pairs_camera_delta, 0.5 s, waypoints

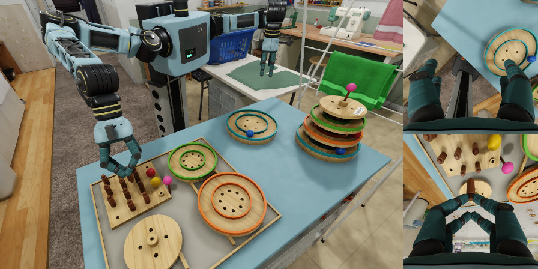R -192 88 483, 17 95 27, 94 -24 25, 4, tips 19 -10 130, 19 10 130, -19 6 129, -19 -5 129. L 297 -307 886, 3 77 63, -23 62 -75, 112, tips 19 66 131, 19 -66 131, -19 -66 131, -19 66 131. Base. Camera 555, -3 -77 -63

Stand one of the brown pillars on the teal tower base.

R: position x=+108 y=-63 z=+78 rotation rx=-0.1 ry=-15.6 rz=-13.2 grip=-4 thumb thumb_x=+0 thumb_y=+5 thumb_z=-2 index index_x=+0 index_y=-9 index_z=-4 middle middle_x=+0 middle_y=-4 middle_z=-2 ring ring_x=+0 ring_y=+4 ring_z=-2 | L: position x=+0 y=+0 z=+0 rotation rx=-0.1 ry=+0.0 rz=+0.0 | base forward=+0 left=+0 turn_left=+0.0
